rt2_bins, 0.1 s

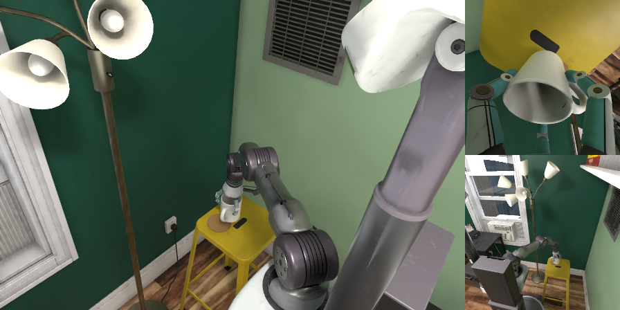R 484 -290 753, 11 -8 -99, -2 100 -8, 72, tips 0 -45 123, 35 20 123, -36 21 123. Camera -77 435 1653, 50 -63 -59, -75 -65 6

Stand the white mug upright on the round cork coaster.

0 133 134 125 128 128 131 133 128 128 128 128 128 128 128 128 128
